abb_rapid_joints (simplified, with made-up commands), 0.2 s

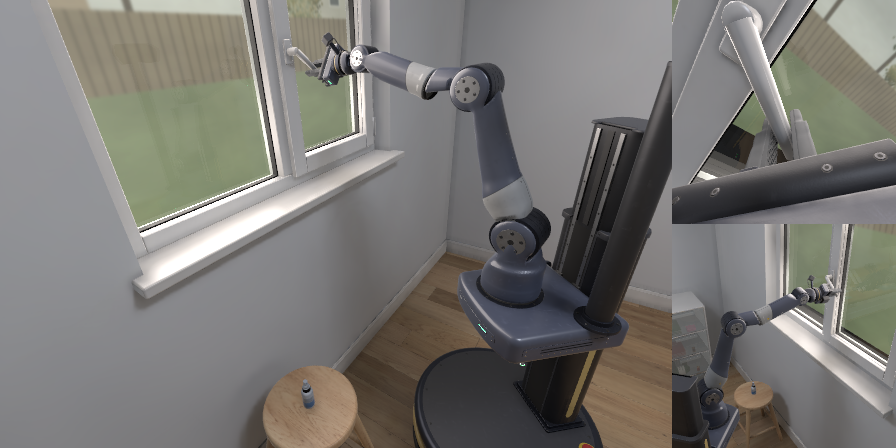R joints 51 28 44 8 23 -61, 508 -534 1363, 66 -74 -8, -40 -44 80, 17. Torso joints 415. Camera 569 665 1395, -7 -89 -45, -99 12 -8
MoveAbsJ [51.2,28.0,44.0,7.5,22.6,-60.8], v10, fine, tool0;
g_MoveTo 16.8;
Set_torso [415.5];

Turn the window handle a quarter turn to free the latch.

MoveAbsJ [52.5,28.8,39.8,7.7,23.5,-70.2], v150, fine, tool0;
g_MoveTo 0.3;
Set_torso [416.4];
